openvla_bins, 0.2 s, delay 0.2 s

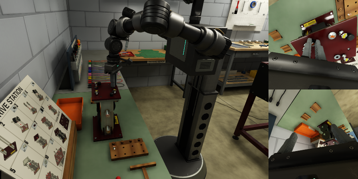R -119 -321 1284, -18 98 -3, 95 17 -26, 100. L -112 -31 901, -4 90 43, -37 38 -85, 12. Camera 1394, 4 -90 -43

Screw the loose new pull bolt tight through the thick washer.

128 128 128 128 128 128 231 127 128 127 125 208 166 18
